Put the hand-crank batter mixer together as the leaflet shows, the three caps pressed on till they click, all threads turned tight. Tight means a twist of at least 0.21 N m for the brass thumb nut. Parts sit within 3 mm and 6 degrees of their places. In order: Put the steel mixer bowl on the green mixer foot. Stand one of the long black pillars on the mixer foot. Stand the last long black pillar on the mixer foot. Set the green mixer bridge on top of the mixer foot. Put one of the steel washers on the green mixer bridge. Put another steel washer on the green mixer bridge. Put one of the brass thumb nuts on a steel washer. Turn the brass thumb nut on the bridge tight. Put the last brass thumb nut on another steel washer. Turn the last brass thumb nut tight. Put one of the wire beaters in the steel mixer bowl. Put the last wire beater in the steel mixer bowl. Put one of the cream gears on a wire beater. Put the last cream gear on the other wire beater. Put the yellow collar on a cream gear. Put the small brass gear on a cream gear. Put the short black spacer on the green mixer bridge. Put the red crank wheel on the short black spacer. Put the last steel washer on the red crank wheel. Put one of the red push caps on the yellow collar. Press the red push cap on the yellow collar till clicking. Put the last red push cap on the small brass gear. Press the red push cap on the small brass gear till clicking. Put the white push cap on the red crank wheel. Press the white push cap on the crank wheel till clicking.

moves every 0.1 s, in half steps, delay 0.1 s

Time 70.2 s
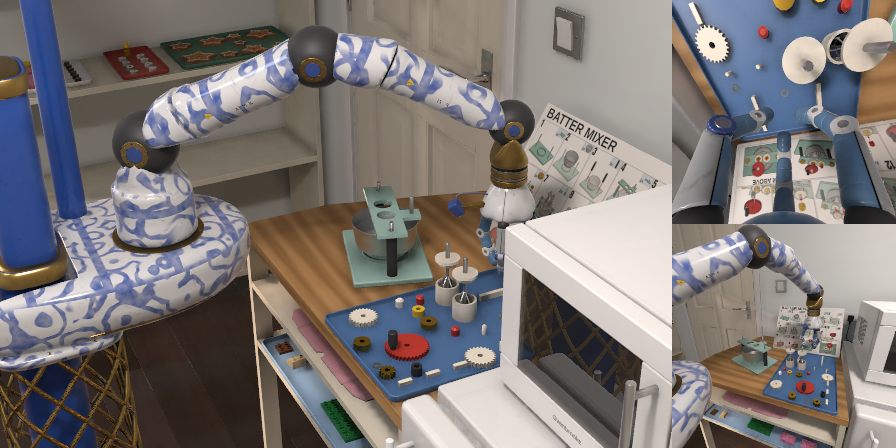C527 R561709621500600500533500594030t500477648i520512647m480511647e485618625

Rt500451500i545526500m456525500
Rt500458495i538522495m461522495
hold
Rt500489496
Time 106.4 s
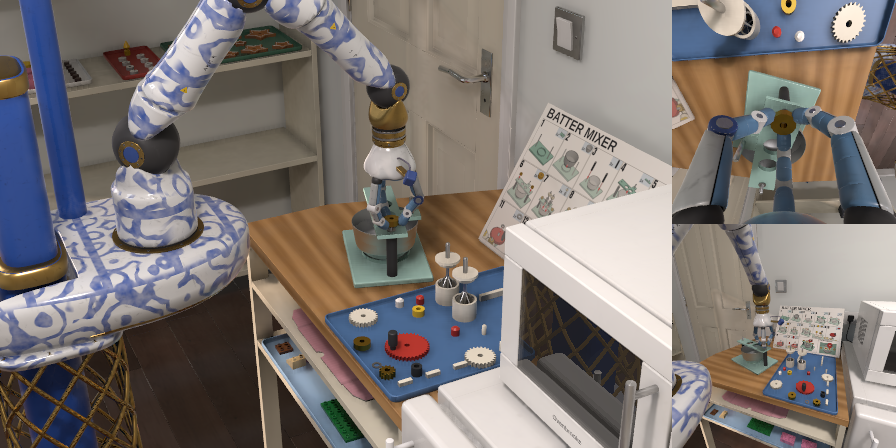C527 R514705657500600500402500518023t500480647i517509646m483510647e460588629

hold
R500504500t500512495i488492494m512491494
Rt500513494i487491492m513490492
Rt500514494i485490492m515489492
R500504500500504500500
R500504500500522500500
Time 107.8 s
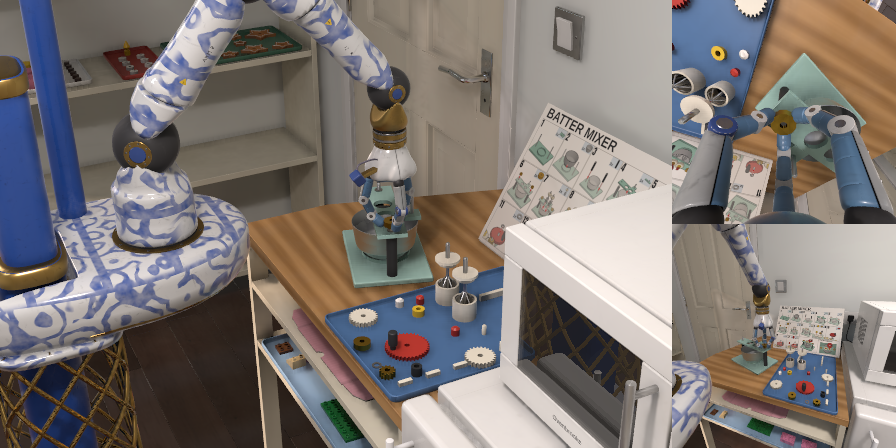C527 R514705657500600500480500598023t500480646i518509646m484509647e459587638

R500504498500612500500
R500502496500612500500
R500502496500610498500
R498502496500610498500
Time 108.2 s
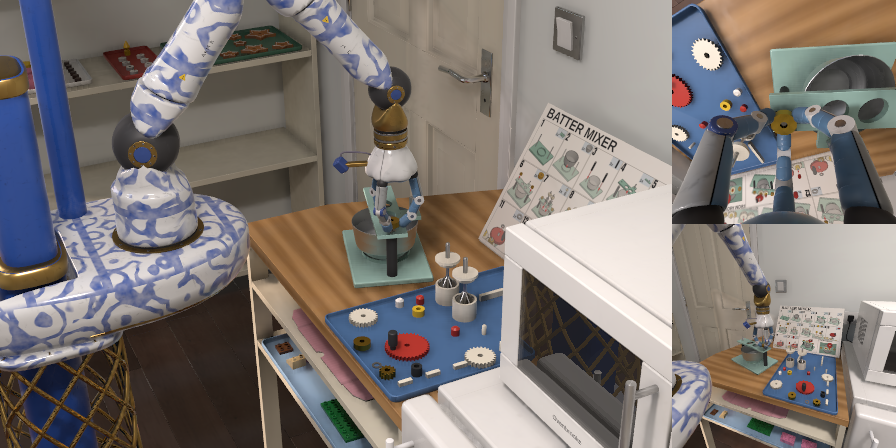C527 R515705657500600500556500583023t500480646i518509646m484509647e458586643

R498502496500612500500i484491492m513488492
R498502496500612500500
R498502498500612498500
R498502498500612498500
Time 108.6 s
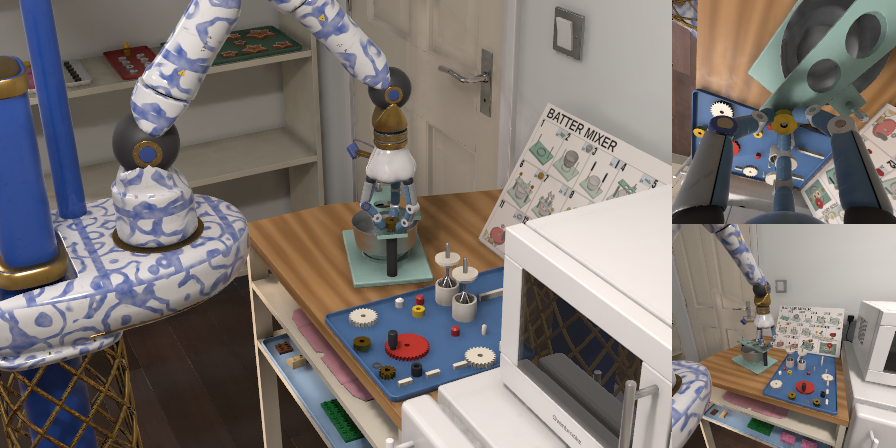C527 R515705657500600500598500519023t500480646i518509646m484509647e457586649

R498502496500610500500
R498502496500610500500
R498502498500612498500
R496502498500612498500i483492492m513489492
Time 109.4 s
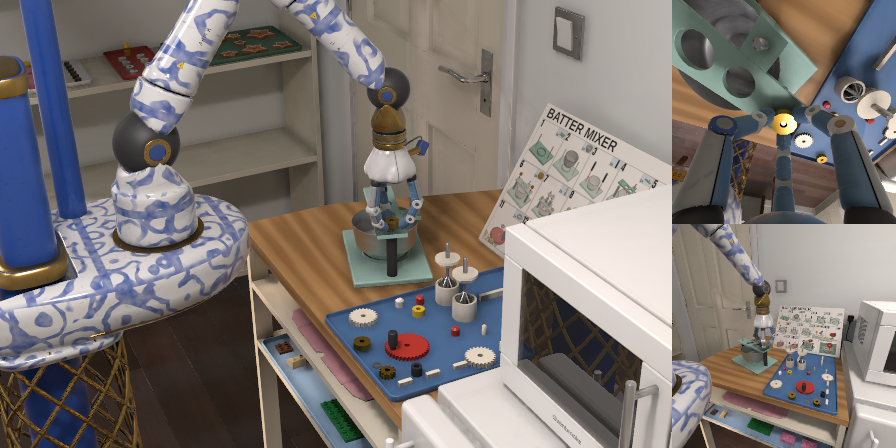C527 R514706657500600501517501401023t500480647i518509646m484509646e455587660

R498502498498612498500
R498500498500612500500
R498500500500612500500
R498500500498610500500
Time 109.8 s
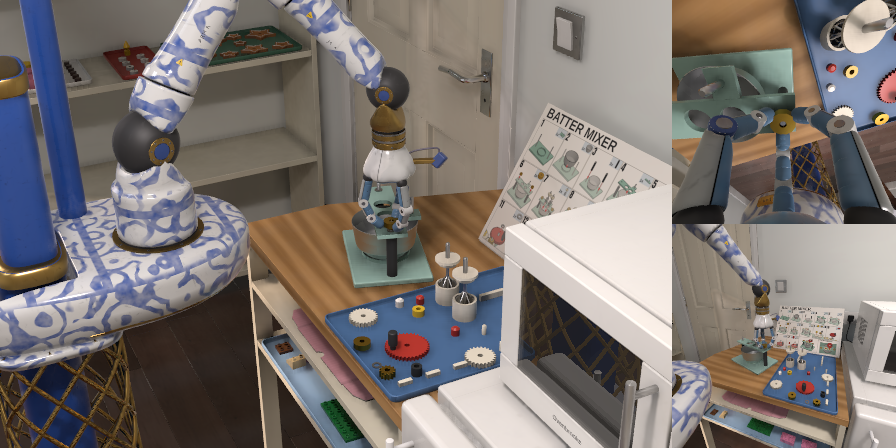C527 R514706657500600501442500418023t500479647i517508646m483508646e454589667

R498500500498608498500e497512530
R498500498500590498500
R498500498500566500500t500511495i489494494m511493494
R498500498500536500500t500504498i496498498m504498498
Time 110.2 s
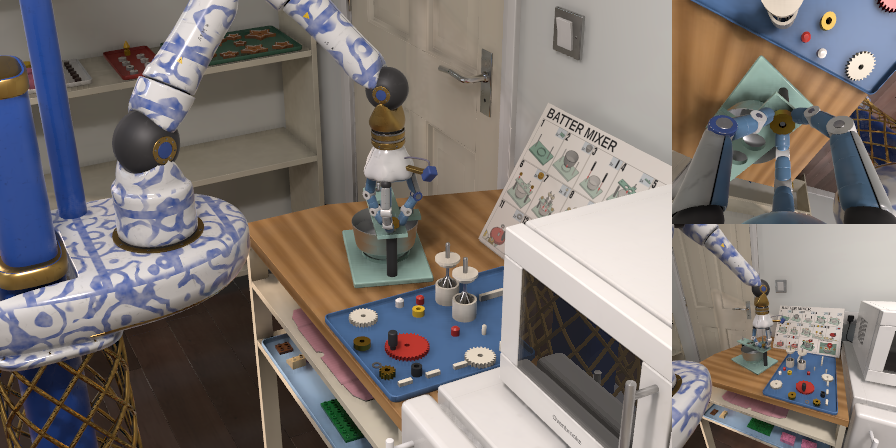C527 R514706657500600501403501474023t500479647i516509646m482508647e453591672

Rt500499500i501500500m500501500
Rt500499500i502500500
Rt500499500i502501500m499501500
Rt500498500i502501500m499501500
Rt500496499i505503500m495503499
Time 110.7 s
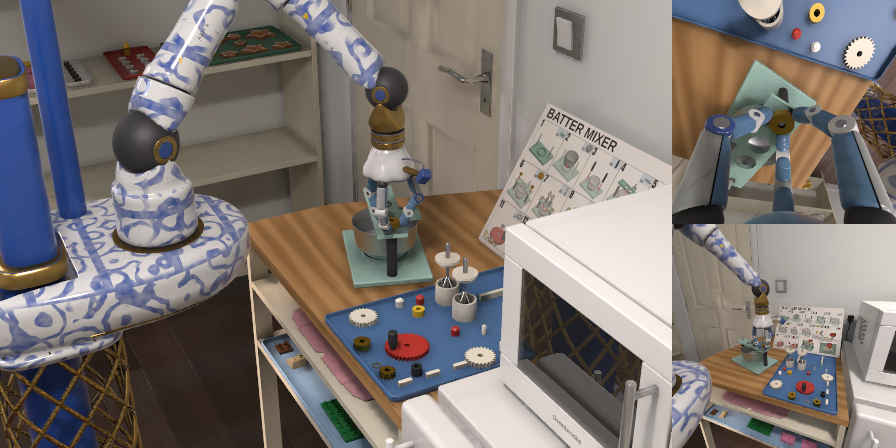C527 R514706657500600500401501484028t500476647i519509646m481509647e453591674

R500500500t500496499i504503500m496504499
Rt500498500i503503500m497503500
hold
Rt500501500
hold
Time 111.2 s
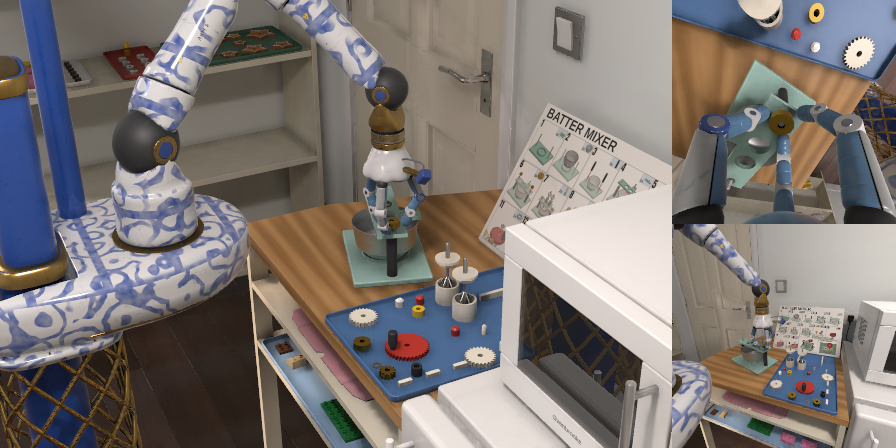C527 R514706657500600500401500484037t500473647i523513646m477513647e453591674

hold
R500500500500478502500
R500500500500452502500
R502500500500422500500
R500500500500400500500
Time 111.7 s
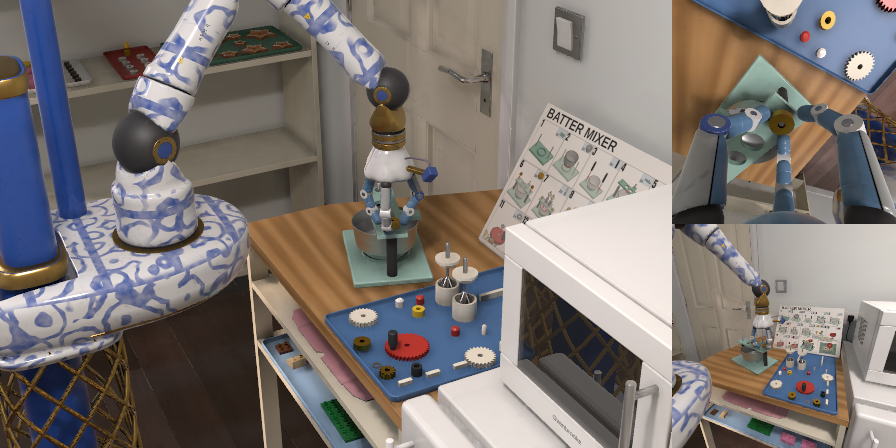C527 R514706657500600500407500462037t500473647i523513646m477513647e454591673

R500500498500390500500
R500500498500388502500
R502498500500388502500
R502498500500388502500
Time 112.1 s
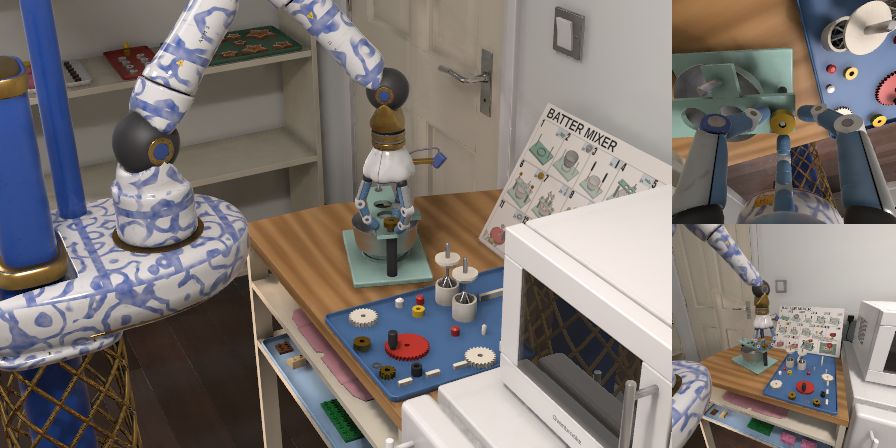C527 R514706657500600500462500408037t500473646i523513646m477513647e454588666

R500498500500386500500
R500500500500388500500
R500500500500388502500
R502500500500388502500
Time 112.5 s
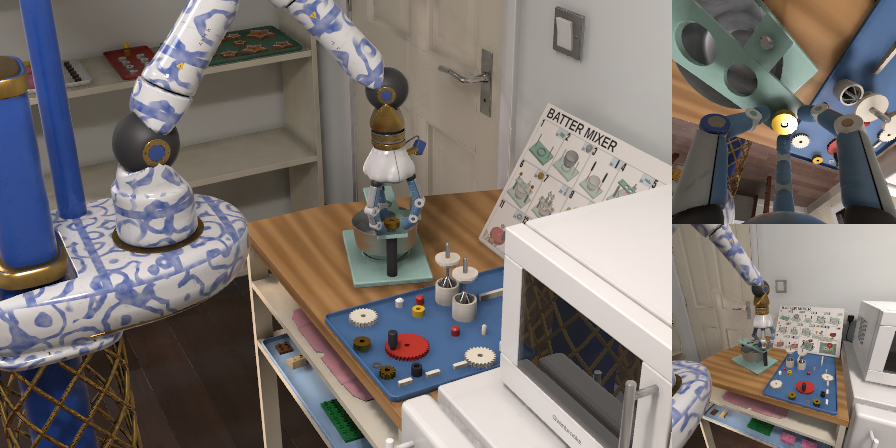C527 R514706657500600499541499409037t500473646i523513646m477513647e455587659

R500500498502386502500
R500500498500388502500
R500500500500388502500
R502498500500388502500
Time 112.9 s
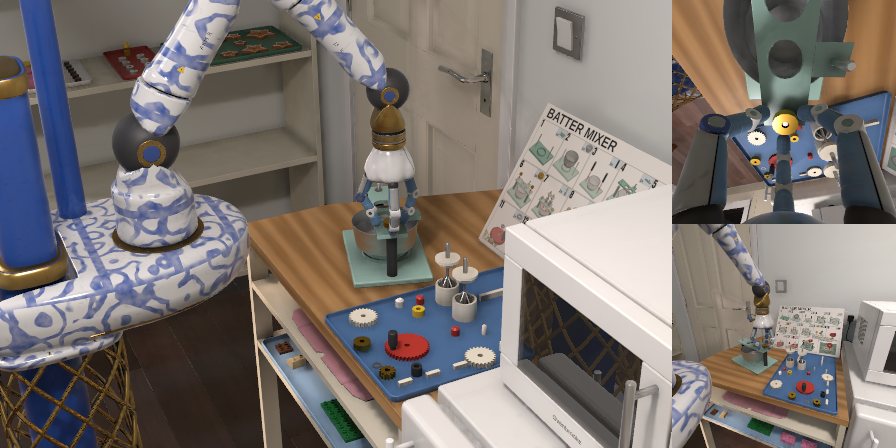C527 R514706656500600500595500467037t500473646i523513646m477513647e456586653

R500498500500388502500
R500500500500388502500
R500500500500388502500
R500500500502388502500
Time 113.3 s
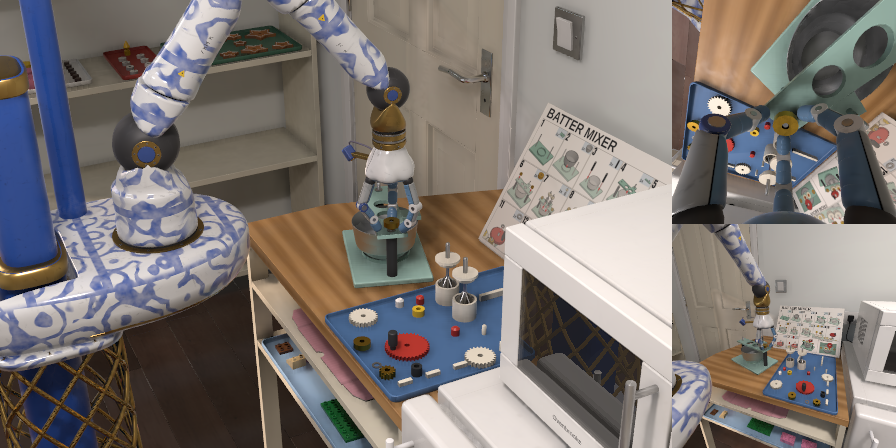C527 R514706656500600499589500546037t500473646i523513646m477513647e457586647

R500500500502386500500
R500500500500386500500
R500500500500388500500
R500500500500388502500
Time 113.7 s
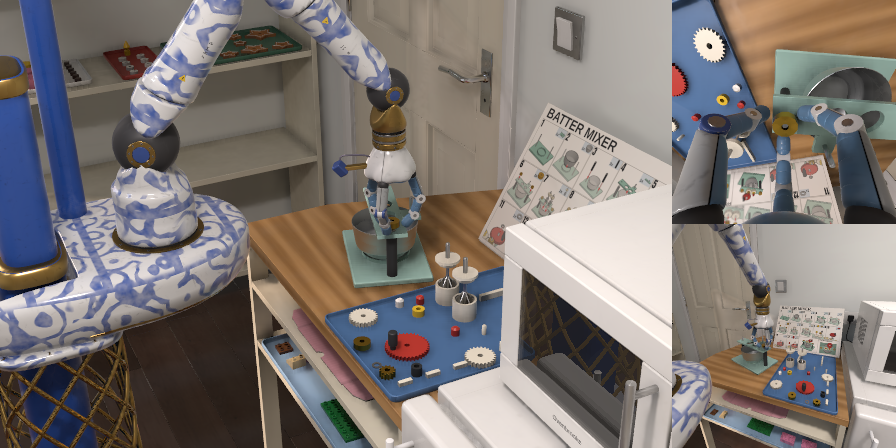C527 R514706656500600500527500596037t500473646i523513646m477513647e458586641

R500500500500388502500
R500500500500388500500
R500500502500388500500
R500500500500388500500
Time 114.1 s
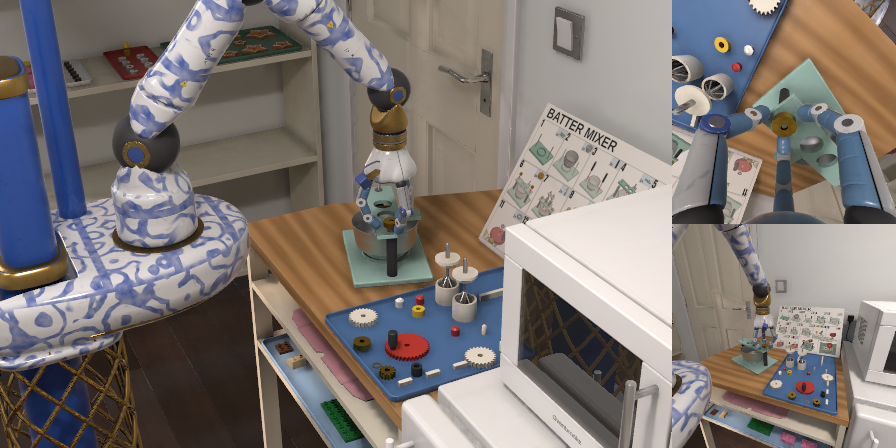C527 R514706657500600500448500586037t500473646i523513646m477513647e459587635

R500500500500388500500
R500500500500390500500
R500500500500410500500
R500500500500436500500
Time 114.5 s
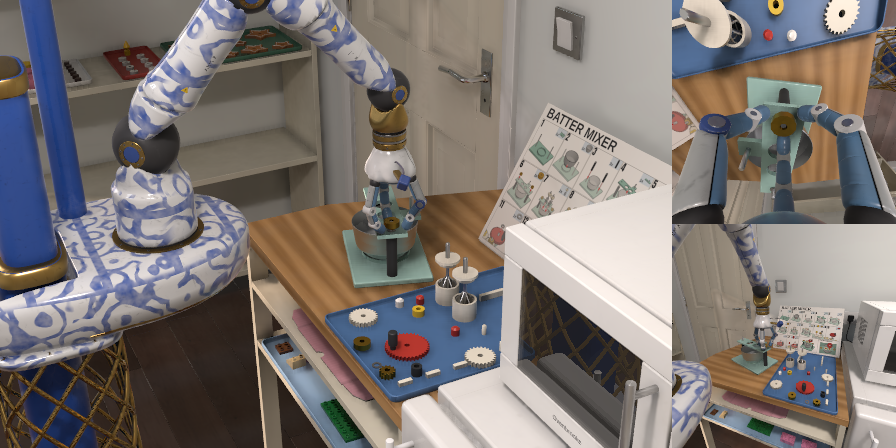C527 R514706657500600500403500524037t500473646i523513646m477513647e460588629

R500500500500464500500
hold
hold
hold
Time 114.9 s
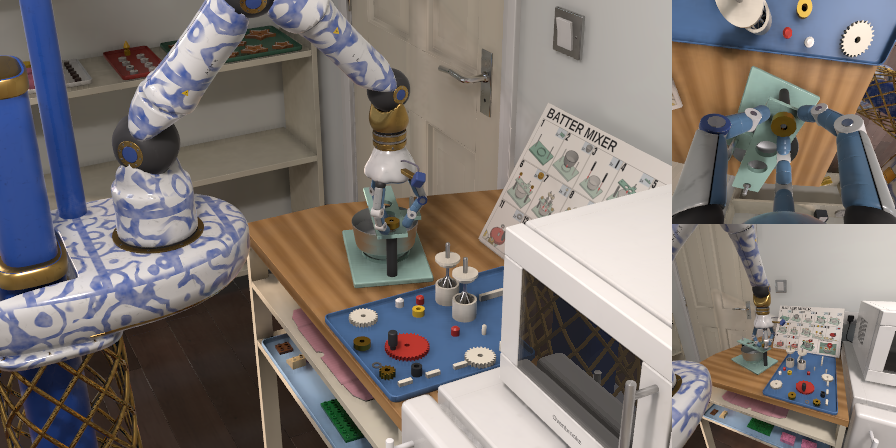C527 R514706656500600500400500501037t500473646i523513646m477513647e461589626

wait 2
Rt500503500i498499500m503499500
Rt500505500i496498500m505498500
Rm505498500
Rt500505500i496498500m505497500
Rt500505500i496498500m505497500
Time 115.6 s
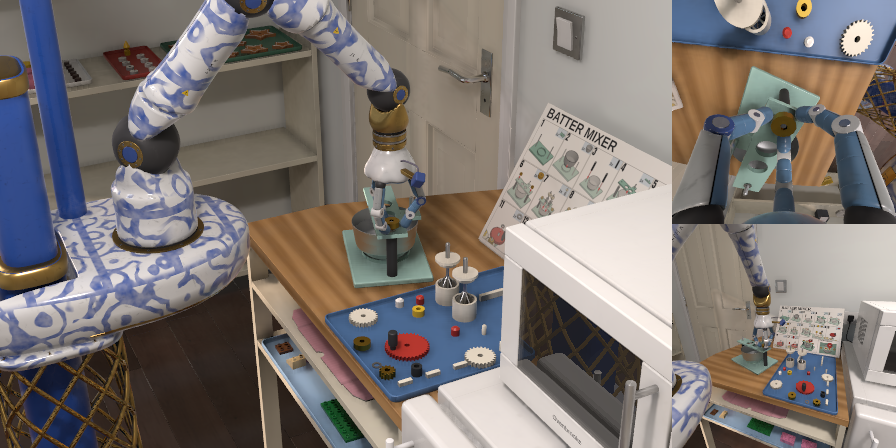C527 R514706656500600500400500502030t500477646i520511646m480511647e461589626

Rt500499500i496498500m501500500
Rt500499500i496498500m500500499
Rt500506497i495497497m508495496
Rt500511496i490494494m513492494
hold
R500498500500504500500t500510496i489494494m514493494
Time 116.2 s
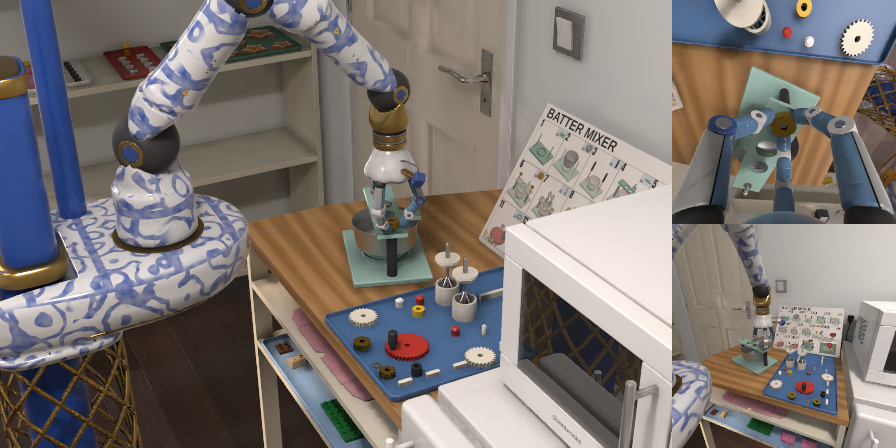C527 R514706657500600500400500502024t500480646i517510646m482510647e461589626

R500498500500522500500
R500498500500546500500
R500498500500576500500
R500500500500600500500
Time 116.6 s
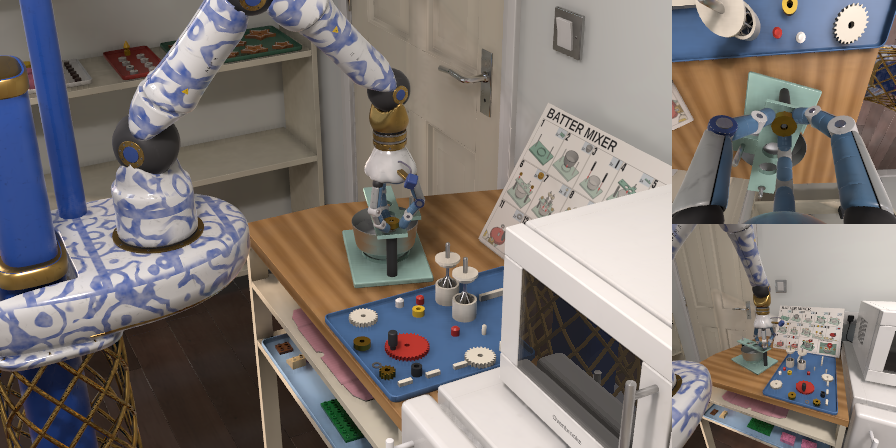C527 R514706657500600500403500524024t500480646i517509646m483511647e461589628

R500500498500610500500t500511496i486494494m514491493
R498498498500612500500t500512495i484493492m515489492
R498498500500614500500t500513494i482492491m517488490
R498500500500614500500i483492491
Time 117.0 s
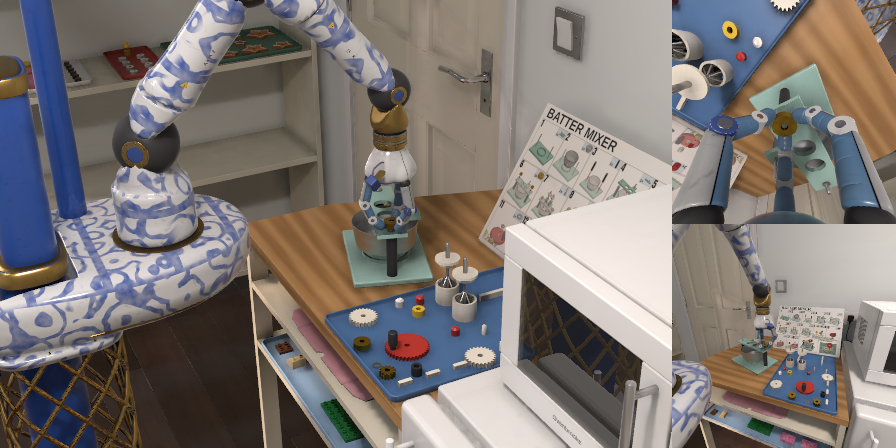C527 R514706657500600500449500586023t500480646i517509646m483511647e460587634

R500498500500612500500
R500498498500612500500
R500498500500612500500
R500498500498614500500
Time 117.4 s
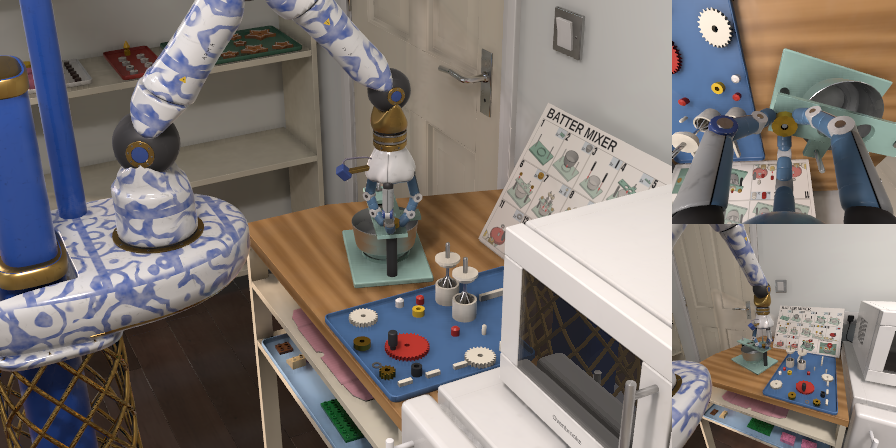C527 R514706657500600500528500596023t500481646i517510646m483511647e459586640

R500498498498614498500
R500498498500612498500i484493492m517489490
R500498498500612498500
R500498498500612500500
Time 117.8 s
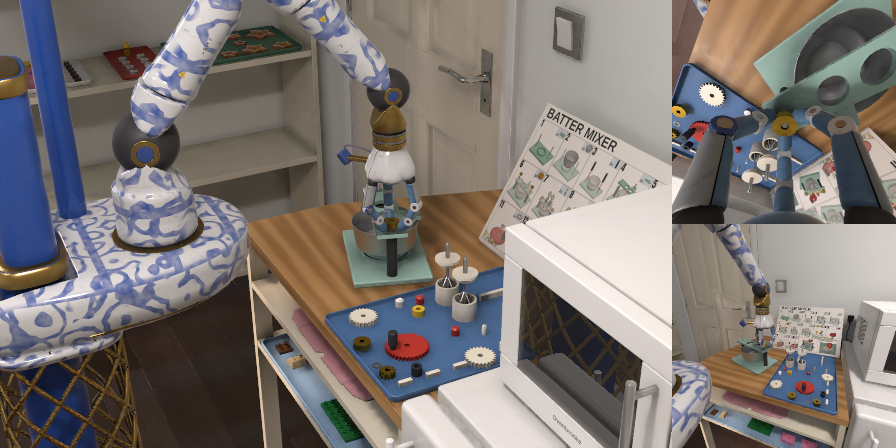C527 R514706657500600500589500546023t500481646i517510646m484510647e457586646

R500498498500612500500
R500498498500612498500
R500498498500614498500
R500498498500614498500
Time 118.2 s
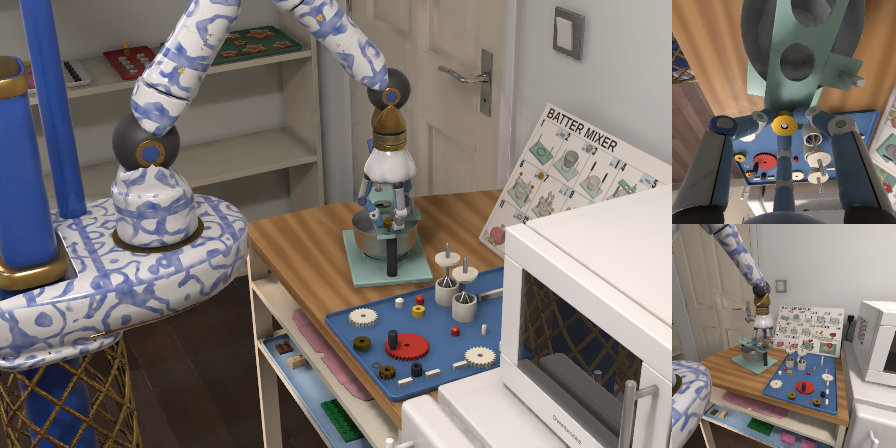C527 R514706657500600500594500467023t500481646i518510646m484510646e457586652

R500498498500612500500i482493491m516490491
R500498498498612500500
R500498498498612498500
R500498496498614498500
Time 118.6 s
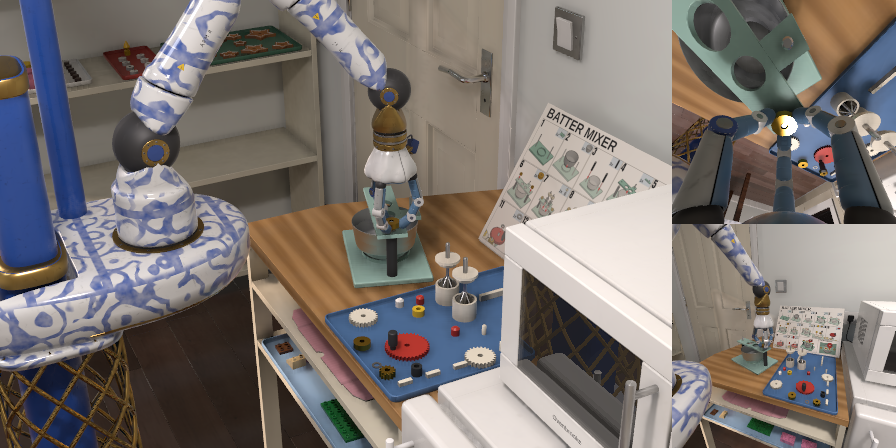C527 R514706657499600500541500409023t500480646i517510646m484510646e456587658

R500498496500614498500
R500498496500612498500
R498498496500612498500t501514494i483493492m518492491
R498498496500612500500
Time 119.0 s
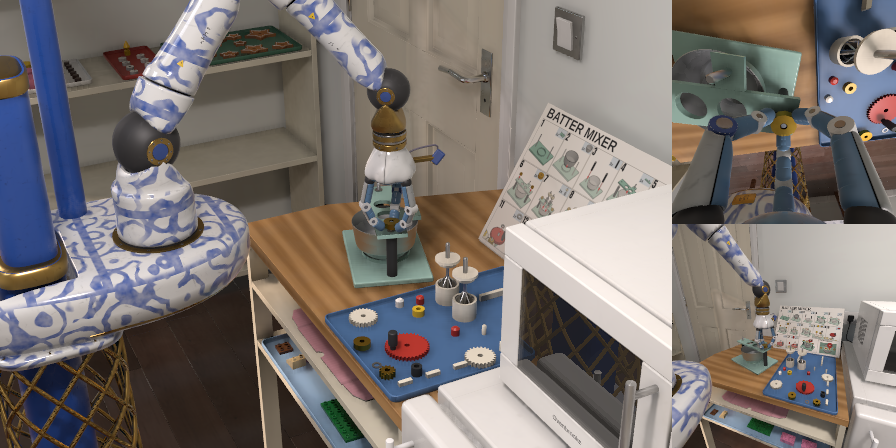C527 R514706657500600501462501408023t500480646i517509646m483509647e455588664

R498498496498612500500
R498498496498610500500
R498498496498590500500
R498498496500566500500t501511496i488495494m514494493
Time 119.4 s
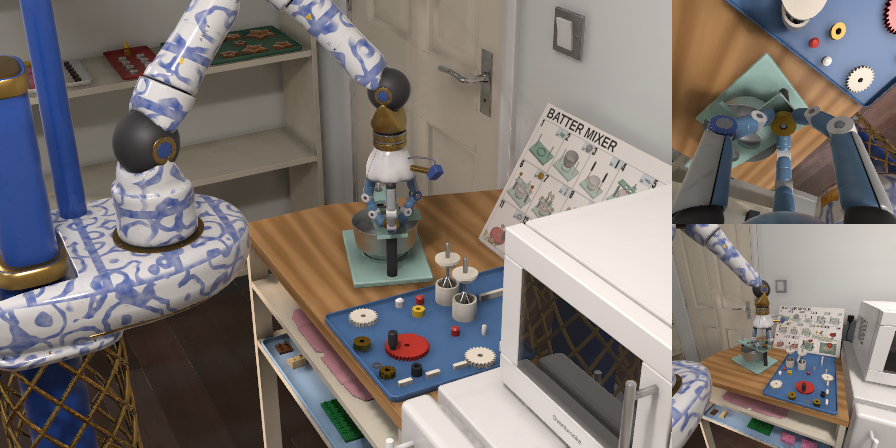C527 R514706657500600500407500462023t500480646i516509646m483510647e454591672

R498498496500536500500t500503499i496498498m505498498
Rt500499500i501500500m500499500
R498498496498502500500t500499500m499500500
Rt500498500i502501500
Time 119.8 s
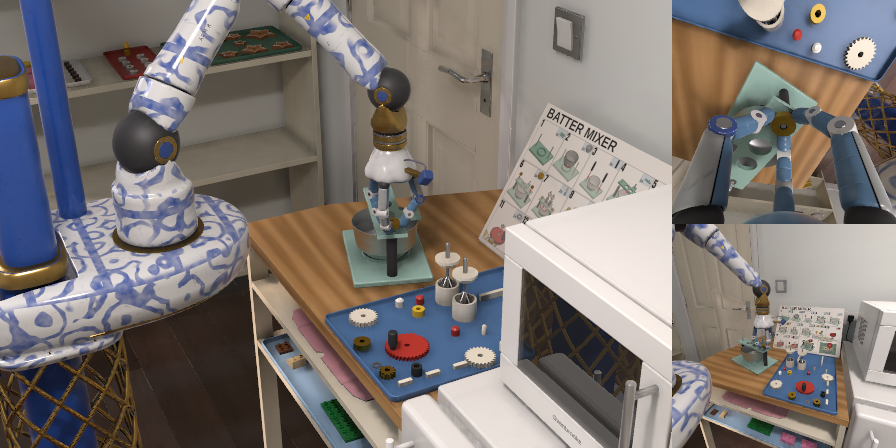C527 R514706657500600500401500484026t500478647i517510647m481510648e454592675

Rt500498499i502502500m499501499
Rt500495499i505503500m497503499
hold
Rt500498500m498503499
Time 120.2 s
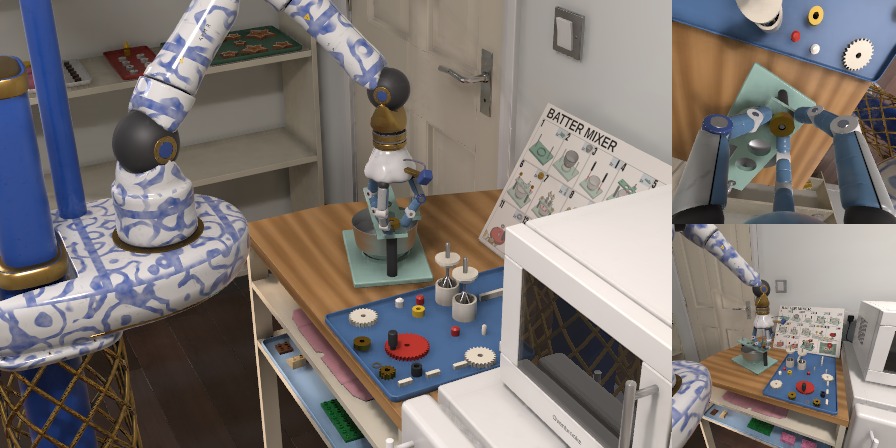C527 R514706656500600500401500485033t500474646i520512646m478512647e454592675

Ri502501500m499501499
hold
hold
R500500500500476500500
R500500500500450500500
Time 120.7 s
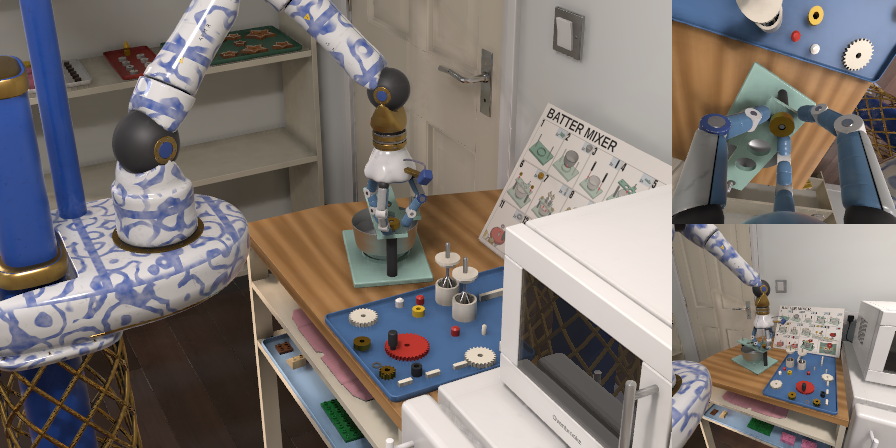C527 R514706656500600500401500483037t500473646i523513646m477514646e454592675

R500500500500422502500
R500500500500402502500
R500500500500390502500
R500498500502388502500
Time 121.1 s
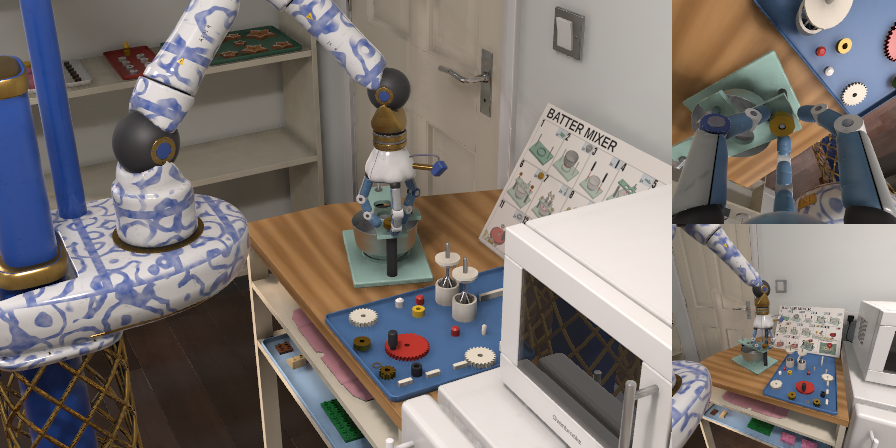C527 R514706657500600500428500430037t500473646i523513646m477513646e454590670

R500498500502388502500
R500500500500388500500
R500500500500388500500
R500500500500388502500
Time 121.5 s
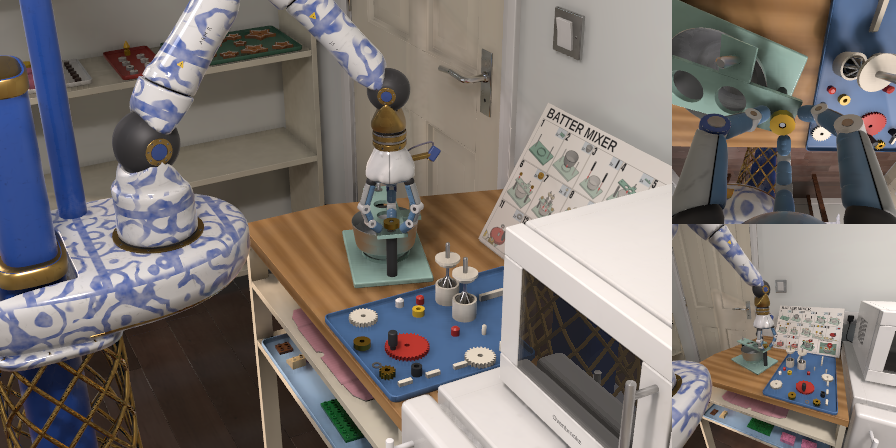C527 R514706657500600500502500400037t500473646i523513646m477513646e455588663

R500500500500386502500
R500500500500386502500
R500498500502388502500
R500498500502388502500
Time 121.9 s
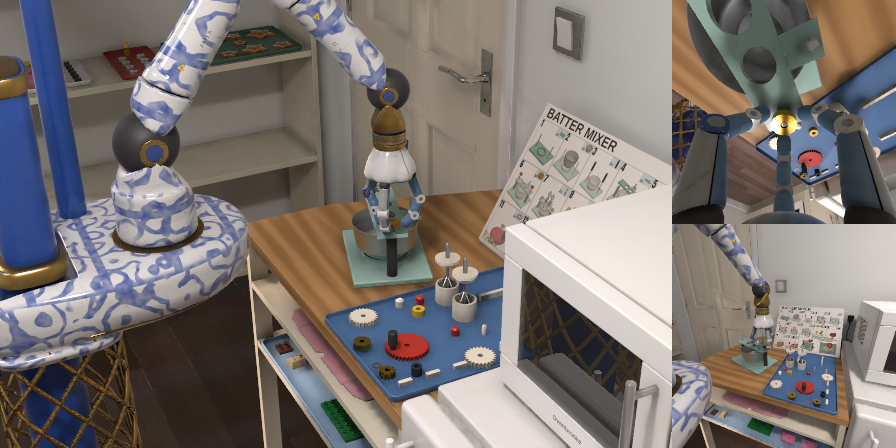C527 R514706657500600499574500433037t500473646i523513646m477513646e456587657

R500500500500388502500
R500500500500388500500
R500500500500388500500
R500500500500388502500
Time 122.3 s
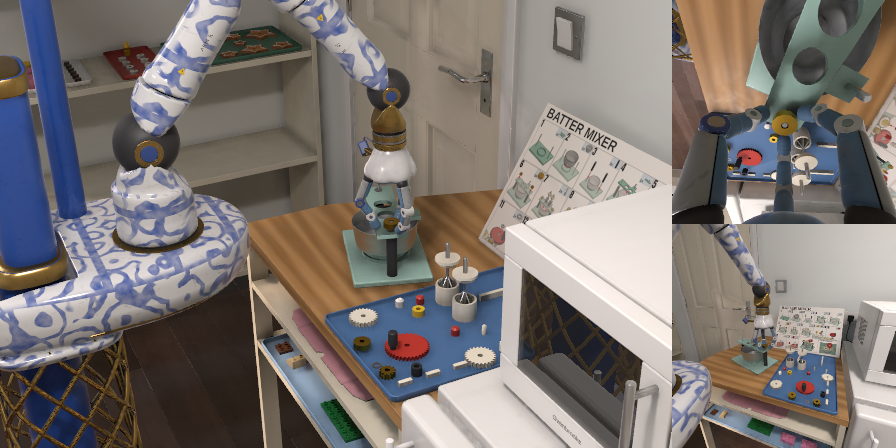C527 R514706657500600500600500508037t500473646i523513646m477513646e457586650

R500500500500388502500
R502500500500388502500
R500500500500388500500
R500500500500386500500
